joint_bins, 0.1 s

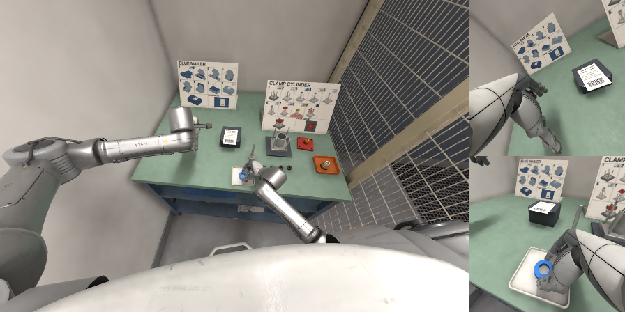R joints -3 18 -32 108 3 -51 60, 513 -123 25, 8 50 -86, 98 -20 -2, 25, tips 14 21 134, 17 76 136, 7 47 71, -11 45 62. L joints 59 41 -77 111 29 -79 88, 643 82 209, 0 0 -100, -100 0 0, 104, tips 9 10 133, 25 -112 135, 6 -113 135, -11 -113 131. Torso joints 868. Base. Camera 127 -11 756, 57 -9 -82, -16 -99 0

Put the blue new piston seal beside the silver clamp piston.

128 127 130 136 126 118 131 24 128 128 128 128 128 128 128 128 128 128 128 128 128 128 128 128 128 128 128 255 128 128 128 128 128 128 128 128 128 128 128 128 128 128 128 128
